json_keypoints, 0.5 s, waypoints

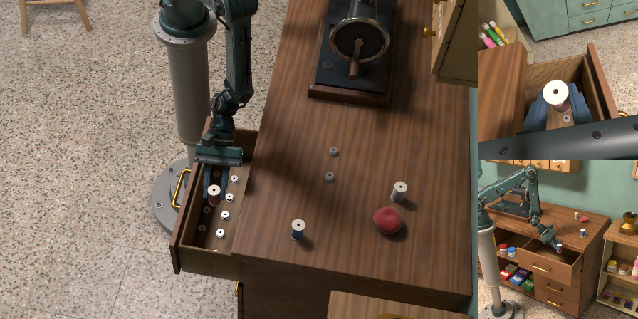R 449 -193 792, 58 -52 -63, -67 -74 0, 29. Camera 1182 -608 2087, -49 33 -81, 55 83 0
{"arm": {"points": [380.1, -130.9, 867.2, 465.7, -175.3, 791.7, 432.7, -211.6, 791.5]}}

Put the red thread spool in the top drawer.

{"arm": {"points": [396.1, -136.9, 751.2, 474.6, -188.3, 675.8, 461.9, -203.8, 675.8]}}
